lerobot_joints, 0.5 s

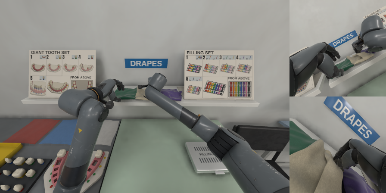R joints 67 26 -46 74 15 -63 54, 797 -43 1131, 44 0 -90, 90 3 44, 0, tips 17 43 122, 24 52 125, 6 48 123, -14 43 57. L joints 28 13 -9 131 9 -75 24, 598 123 1204, 60 -30 -74, -76 8 -65, 40, tips 17 -18 123, 26 -75 125, 6 -75 125, -13 -41 66. Torso joints 672. Base. Head 0 30. Camera 140 0 1452, 87 0 -50, 0 -100 0
{"right_j1.pos": 66.6, "right_j2.pos": 25.7, "right_j3.pos": -45.9, "right_j4.pos": 73.6, "right_j5.pos": 15.3, "right_j6.pos": -63.3, "right_j7.pos": 54.5, "right_grip.pos": 0, "right_thumb_x.pos": 16.6, "right_thumb_y.pos": 43.1, "right_thumb_z.pos": 122.3, "right_index_x.pos": 23.9, "right_index_y.pos": 51.7, "right_index_z.pos": 124.6, "right_middle_x.pos": 5.6, "right_middle_y.pos": 48.2, "right_middle_z.pos": 123.5, "right_ring_x.pos": -13.5, "right_ring_y.pos": 42.8, "right_ring_z.pos": 56.5, "left_j1.pos": 27.7, "left_j2.pos": 12.7, "left_j3.pos": -9.5, "left_j4.pos": 130.8, "left_j5.pos": 9.4, "left_j6.pos": -75.3, "left_j7.pos": 24.0, "left_grip.pos": 42, "left_thumb_x.pos": 16.6, "left_thumb_y.pos": -18.2, "left_thumb_z.pos": 123.4, "left_index_x.pos": 26.1, "left_index_y.pos": -74.7, "left_index_z.pos": 124.8, "left_middle_x.pos": 5.6, "left_middle_y.pos": -75.3, "left_middle_z.pos": 124.5, "left_ring_x.pos": -13.1, "left_ring_y.pos": -40.7, "left_ring_z.pos": 66.5, "t1.pos": 671.9, "forward.pos": 0.0, "left.pos": 0.0, "turn_left.pos": 0.0, "pan.pos": 0.1, "tilt.pos": 29.9}

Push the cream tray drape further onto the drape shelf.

{"right_j1.pos": 66.8, "right_j2.pos": 25.4, "right_j3.pos": -46.0, "right_j4.pos": 72.4, "right_j5.pos": 15.3, "right_j6.pos": -62.5, "right_j7.pos": 54.4, "right_grip.pos": 0, "right_thumb_x.pos": 18.8, "right_thumb_y.pos": 55.9, "right_thumb_z.pos": 117.0, "right_index_x.pos": 22.9, "right_index_y.pos": 43.1, "right_index_z.pos": 121.4, "right_middle_x.pos": 5.6, "right_middle_y.pos": 42.3, "right_middle_z.pos": 120.1, "right_ring_x.pos": -13.4, "right_ring_y.pos": 42.8, "right_ring_z.pos": 56.4, "left_j1.pos": 27.7, "left_j2.pos": 12.7, "left_j3.pos": -9.4, "left_j4.pos": 130.7, "left_j5.pos": 9.4, "left_j6.pos": -75.2, "left_j7.pos": 24.0, "left_grip.pos": 42, "left_thumb_x.pos": 16.7, "left_thumb_y.pos": -18.1, "left_thumb_z.pos": 123.4, "left_index_x.pos": 26.2, "left_index_y.pos": -74.7, "left_index_z.pos": 124.8, "left_middle_x.pos": 5.6, "left_middle_y.pos": -75.3, "left_middle_z.pos": 124.5, "left_ring_x.pos": -13.2, "left_ring_y.pos": -40.7, "left_ring_z.pos": 66.6, "t1.pos": 671.8, "forward.pos": 0.1, "left.pos": 0.0, "turn_left.pos": 0.0, "pan.pos": 0.1, "tilt.pos": 29.9}
